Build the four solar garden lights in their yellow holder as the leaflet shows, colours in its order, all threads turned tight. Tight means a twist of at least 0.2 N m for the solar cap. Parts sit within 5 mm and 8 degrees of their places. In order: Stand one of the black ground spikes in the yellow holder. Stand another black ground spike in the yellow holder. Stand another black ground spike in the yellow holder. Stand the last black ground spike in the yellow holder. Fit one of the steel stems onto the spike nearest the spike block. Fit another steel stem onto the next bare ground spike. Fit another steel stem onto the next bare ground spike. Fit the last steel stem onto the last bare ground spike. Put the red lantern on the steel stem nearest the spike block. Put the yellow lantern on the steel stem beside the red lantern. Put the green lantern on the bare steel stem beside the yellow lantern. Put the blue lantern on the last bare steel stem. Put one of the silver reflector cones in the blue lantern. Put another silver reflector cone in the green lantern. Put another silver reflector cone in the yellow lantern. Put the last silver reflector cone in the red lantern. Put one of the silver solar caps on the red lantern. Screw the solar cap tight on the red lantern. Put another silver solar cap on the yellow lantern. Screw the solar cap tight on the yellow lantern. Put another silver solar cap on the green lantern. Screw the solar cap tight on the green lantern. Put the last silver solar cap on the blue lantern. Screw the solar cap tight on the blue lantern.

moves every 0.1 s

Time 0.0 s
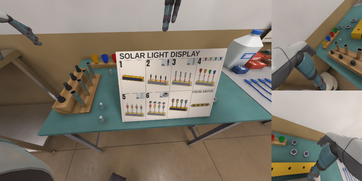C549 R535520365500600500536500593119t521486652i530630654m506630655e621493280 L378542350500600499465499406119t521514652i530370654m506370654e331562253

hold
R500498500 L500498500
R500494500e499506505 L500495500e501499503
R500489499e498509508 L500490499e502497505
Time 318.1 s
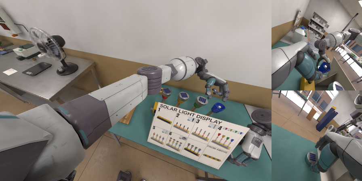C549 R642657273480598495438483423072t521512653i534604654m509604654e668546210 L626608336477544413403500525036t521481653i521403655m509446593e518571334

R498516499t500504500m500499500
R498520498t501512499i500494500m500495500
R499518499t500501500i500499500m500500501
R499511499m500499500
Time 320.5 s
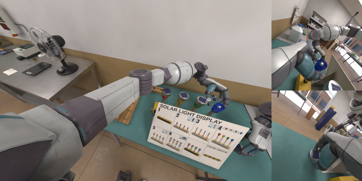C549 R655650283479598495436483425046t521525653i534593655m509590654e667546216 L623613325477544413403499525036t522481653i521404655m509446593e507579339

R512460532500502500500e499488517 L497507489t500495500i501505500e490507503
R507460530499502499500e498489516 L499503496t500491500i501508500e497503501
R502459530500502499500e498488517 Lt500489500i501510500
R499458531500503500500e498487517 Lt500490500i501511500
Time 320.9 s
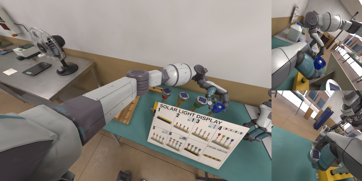C549 R658632297479598496433483427046t521525653i534593655m509590654e667541223 L623615322477544413403500525025t522473653i522411655m509446593e505580340

R495458530e497488518 Lt500502500i500502500
R491459529500502500500e497488517 Lt501491498i502511498m500500498
R488457530500502500500e496486517 Lt502479494i503521494m500501496
R484460528499502500500e495486518 Lt503469491i505528491
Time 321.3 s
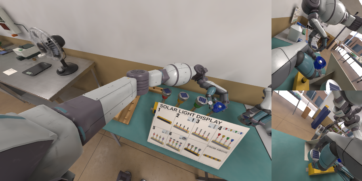C549 R655614309479598497431483430046t521525653i534593655m509590654e665535230 L623615322477544413403500525021t522472653i523415655m509446591e505580340

R480461527500503500500e496487517 Li504528491m500500496
R475462526e495486515 Lt502469491i504530490m500500496
R468469522500502501500e495488514 Lt503469491m500500496
R462473519500503501500 Lm500500496
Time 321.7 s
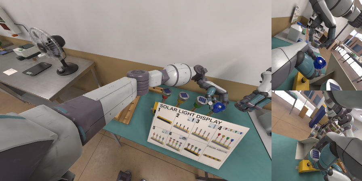C549 R644598321479598497429483432046t521525653i534593655m509590654e663529237 L623615322477544413403500525020t521471653i523415654m509446586e505580340

R457486511
R456497504500502500500e500499501 Lm500500496
R464505498e501499498
R473509495500502501500e501500497 Lm500499497
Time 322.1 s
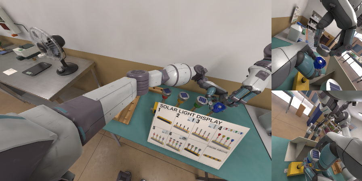C549 R626594323480598498427484434046t521525653i534593655m509590654e663527239 L623615322477544413403500525020t521471653i523415654m509446581e505580340

R485510495e501503496
R493509497
Lm500499498
hold
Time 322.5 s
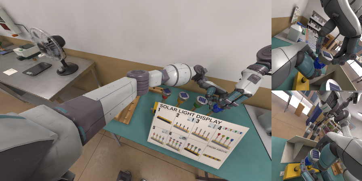C549 R622598322479598498426483435046t521525653i534593655m509590654e663529239 L623615322477544413403500525021t521471653i523415654m509445579e505580340

hold
hold
R500501499
hold
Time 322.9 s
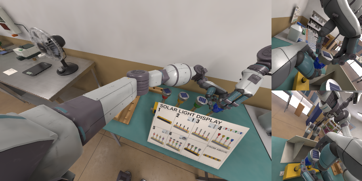C549 R622598322479598498426483435046t521525653i534593655m509590654e663529238 L623615322477544413403500525021t521471653i523415654m509444578e505580340

hold
Rt505530492
R500500501
hold
hold
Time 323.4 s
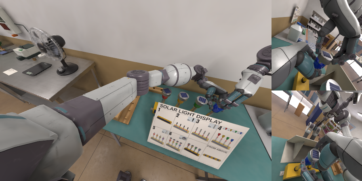C549 R622598322479598498426483435046t522525653i534594655m509590654e663529238 L623615322477544413403500525021t521471653i523415654m509444578e505580340

hold
R498497500504500495500
R495494500507500490500
R495494499505500492500
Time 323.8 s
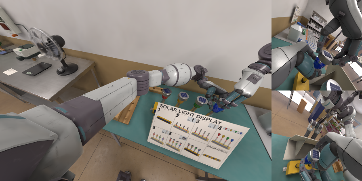C549 R621597323488599504425493434046t522525653i534594655m509590654e663527236 L623615322477544413403500525021t521471653i523415654m509444578e505580340

R498498499
hold
hold
hold
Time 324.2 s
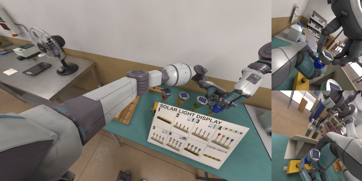C549 R621597322489599504425494434046t522525653i534594655m509590654e663527235 L623615322477544413403500525021t521471653i523415654m509444578e505580339

hold
hold
hold
hold
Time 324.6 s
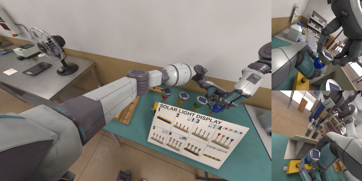C549 R621597323489599504425494434046t522525653i534594655m509590654e663527236 L623615322477544413403500525021t521471653i523415654m509444578e505580340

R501506501
R502511502
R501510502
R500505501
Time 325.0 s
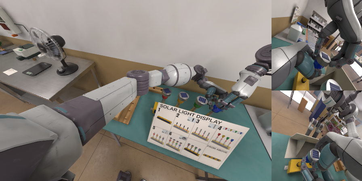C549 R622601323489599504425494434046t522525653i534594655m509590654e663528236 L623615322477544413403500525021t521471653i523415654m509444578e505580340

R500505500
R500507499t502530492e500499500
hold
hold
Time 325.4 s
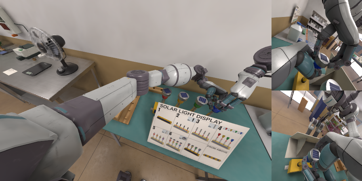C549 R622602323489599504425494434046t521525653i534594655m509590654e663528237 L623615322477544413403500525021t522471653i523415654m509444578e505580340

hold
R499501500
hold
R499501500
hold
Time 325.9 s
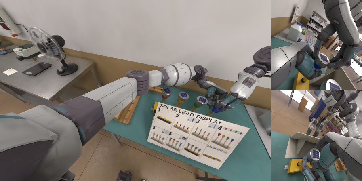C549 R622602323489599504425494434046t521525653i534594655m509590654e663528237 L623615322477544413403500525021t522471653i523415654m509444578e505580340

hold
R500501500501523500500
R501501499500546500500e511505451
R504501496500555500500
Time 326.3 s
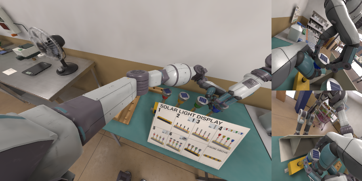C549 R622603323493599508404495471046t520525653i534594655m509590654e665529227 L623615322477544413403500525021t521471653i523415654m509444578e505580339

R503501496501556501500e508506435
R502501497502552501500e505507437
R501501498502548501500
R501502498501543501500
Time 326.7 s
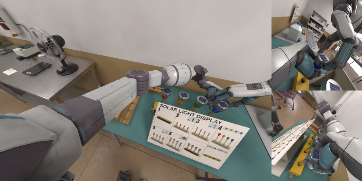C549 R623603322501599511410496544046t520525653i534594655m509590654e668531203 L622615322477544413403499525021t521471653i523415654m509444578e505580340

R501500498501537501500e498503463
R501501498501533500500
R500501498502531500500 Lt505469491
R500502497501530500500t505529492m499488496
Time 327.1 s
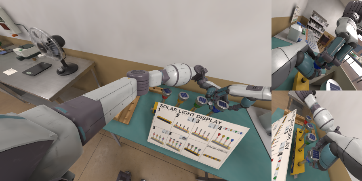C549 R623603322505599510441495581046t520525653i534594655m509590654e667533191 L623615322477544413403499525021t521471653i523415654m509444578e505580340

R499501498501530500500
R499501498501530500500
R499502498501530499500
R499502498500531499500
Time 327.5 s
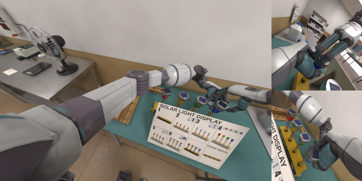C549 R623603321509599507482495598046t521525653i534594655m508590654e666534187 L623615322477544413403500525021t521471653i523415654m509444578e505580340

R499501499500532499500
R499501499500532499500
R498502499500535499500e503493527
R498502499500540499500
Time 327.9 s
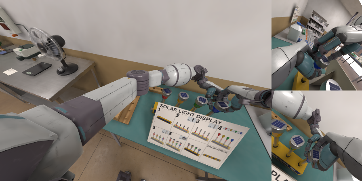C549 R623603321511599502532494595046t521525653i534594655m508590654e667533194 L622615322477544413403500525021t521471653i523415654m509444578e505581340

R498502499499543499500e500485555
R497502500499547499500
R498501501498552499500e494484575
R497502501498555499500
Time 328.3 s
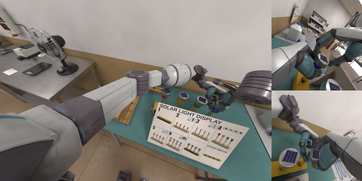C549 R622603320508600495586495550046t521525653i534594655m508590654e667527218 L622615322477544413403500525021t522471653i523415654m509444578e505580340

R497502501497554498500t503524495i499485497m500491498e485492575
R497501500497535498500t501509499i500494499m500496499
R498500500498514498500t499500500i499500500m500501500
Rt500499500i499500500
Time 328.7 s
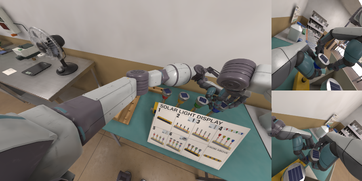C549 R621603320507599491599494511049t521524653i534595655m508591654e663525237 L622615322477544413403500525021t522471653i523415654m509444578e505580339

Ri499501500
Rt501499500m500501500
Rt500498500i500502500m500502500
Rt500496500i500503500m500504500
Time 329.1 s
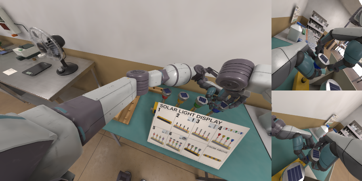C549 R621603320507599490599494511053t521522653i533598655m508593654e662525238 L623615322477544413403500525021t522471653i523415654m509444578e505580340

Ri500503500
Ri500503500
R500500499500498501500t500497500m500501500
R502502500503483504500t500496500i500502500m500504500
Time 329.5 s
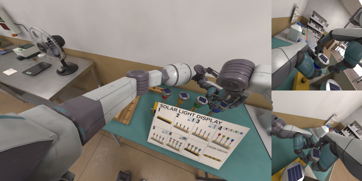C549 R621603320506599491599495515060t521519653i534601655m508596654e663525238 L623615322477544413403500525021t522471653i523415654m509444578e505580340

R505505500508465508500i500500499e515509434
R505504499507454509500i500499500e515512418
R503500498504450505500e509514424
R502498500503451502500
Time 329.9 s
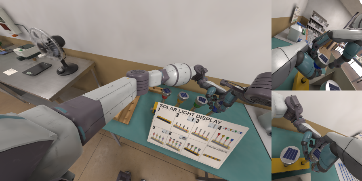C548 R622605321501600498568501573063t521516653i533601655m508599654e667530212 L622615323477544413403499525021t522471653i523415654m509444578e504580341

R501500502502454502500m501501501
R501500503502457502500m502503501e498508456
R501500502502461502500
R501499501501464502500m500501500
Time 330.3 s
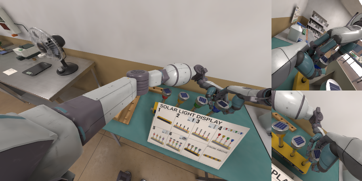C549 R622605321501600499514501599064t521516653i533600655m510601655e667533194 L623615322477544413403500525021t522471653i523415654m509444578e505580340

R501500500501466502500
R502499502501467501500
R502499502501468501500
R500499502501468501500
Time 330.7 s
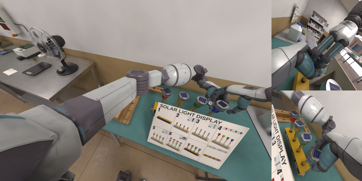C549 R623605322501600500465501594064t521516653i533600655m509601654e667534191 L622615322477544413403500525021t522471653i523415654m509444578e505580340

R499500502500468501500
R500500502500467501500
R500501502499466501500
R499501501499464501500
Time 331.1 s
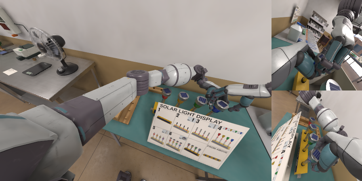C549 R622605322501600501425500566064t521516653i533600655m509600654e668534198 L623615322477544413403500525021t522471653i523415654m509444578e505580340

R499500501499459501500
R498500501499455500500t501502500i500498499m500499500
R498501502499451500500i500499499m500499500e497496554
R498501501498448500500t501512499i500495499m500495499
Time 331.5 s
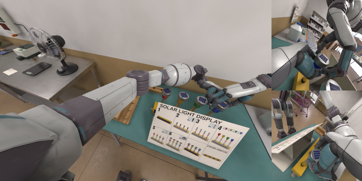C549 R622605322500600502400499503061t521518653i533599654m509599654e667534215 L623615322477544413403500525021t522471653i523415654m509444578e505580340

R498500501498446499500t500502500i500498500m500498500e492496557
R498500500499448499500t500506500i500497501m500497500
R498499500498466499500t500513499i500494500m500495499e492496536
R499499500498487498500t501525496i499489499m500489498
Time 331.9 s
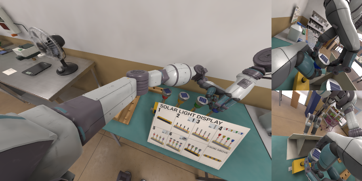C549 R621604322499600501416500446051t522523653i534595655m509593653e664533233 L622615322477544413403500525021t522471653i523416654m509444578e505580339

Rt502529494i499487498m500488497
R500501498499502499500t502531492i498482497m499487497
R501501499499522499500
R501501501499545499500t503531492e509502458
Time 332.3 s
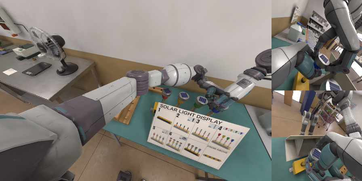C549 R621605322500600500406501465048t521524653i534594655m508591653e665533231 L622615322477544413403500525021t521471653i523416654m509444578e505580339

R502501499499557500500
R502500497500559500500e507502440
R502500497501555500500
R501500498502549500500
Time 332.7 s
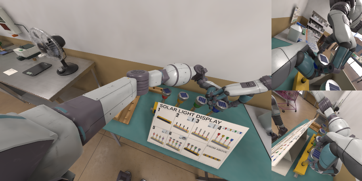C548 R622605323501600499410501545048t520524653i534594655m508591653e668534210 L623615323477544413403500525021t521471653i523416654m509444578e505580340

R500502499501544501500
R500500499501539501500
R500500499501535500500e499499471
R500500498501534500500
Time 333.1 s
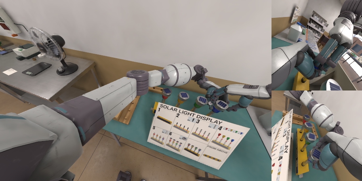C549 R622605322500600499448501585048t520524653i534594655m508591653e667534195 L622615322477544413403500525021t521471653i523416654m509444578e504580339

R499500498501533500500
R499499499501533499500
R499501499500533499500
R499501499500533500500 Lt505467490i505528491
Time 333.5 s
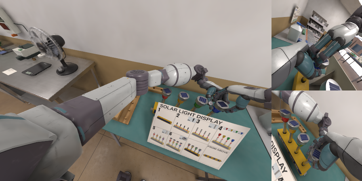C549 R622604321500600499494501600048t520525653i534595655m508591653e667535190 L622614322477544413403500525021t521471653i523416654m509444578e504580340

R499501499500535500500t506531492i498482496
R499501499500537499500
R499501499500539499500
R498501499500542499500
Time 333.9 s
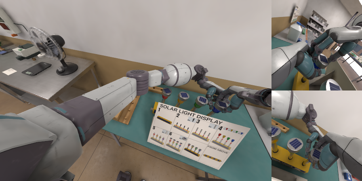C549 R622604321499600500546501589048t519525653i534594654m508591653e667535195 L622614322477544413403500526021t521470653i524415655m509444578e505580340

R499501499500546499500
R499501499499541499500
R499500500499524499500t511531493 Lt507469491i504530490
Rt515530493m500487497
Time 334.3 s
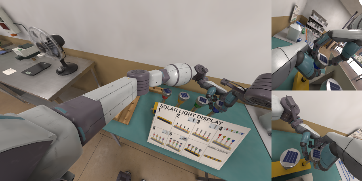C549 R622604320499600501579500561046t514526652i535594654m508591653e668534209 L622614321476544414404499527020t520470653i525414655m509444578e505580339

R500500499499503499500
hold
Rt517530493i496482497
Rt514524495i497485498m500490498 Lt507476494i502525493
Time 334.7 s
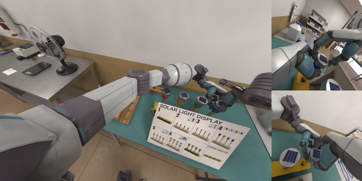C549 R622604320500600500579500561046t515526652i535594654m509591654e668534211 L622614322475544414404499527020t519470652i525414655m509444578e506580339

Rt505509499i499494499m500496499 Lt503491498i500510498
Rt499500500i500499500m499500500 Lt500501500i500500499
Rt499499500i499500500m500501500 Li500499500
Ri499501500
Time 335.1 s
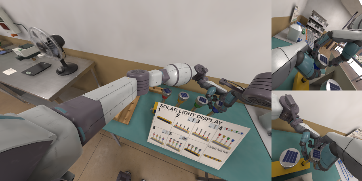C549 R622605320500600500580500560050t514524653i535595655m508592654e668534211 L622614322477544413403499526024t519473653i524412655m509444578e505580340

Rt501500500i500501500m500501500 Lt500499500i500499500
Rt501498500i500503500m500503500 Lt501501500i500498500
Rt503494500i500506500m500506500 Lt501505500i499494500m500501504
Rt506493500i499505500m501507500 Lt502507500i498494499m500501507
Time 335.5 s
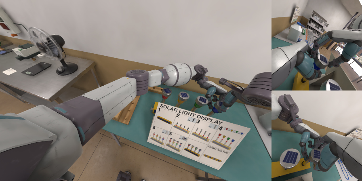C549 R622605320500600500581500559058t515520653i535600655m509597654e668534212 L622614322477544413403500525029t520475653i524408655m509445580e504580340

Rt506496500i499502500m501506500 Lt502505500m500500507
Ri499499500m501505501 Li498498499m500500508
Rt502501501i499497500m500501501 Lt501500500i499500500m500500507
R500498500t501499501i499498500 L500500501t500502500i499498500m500501506
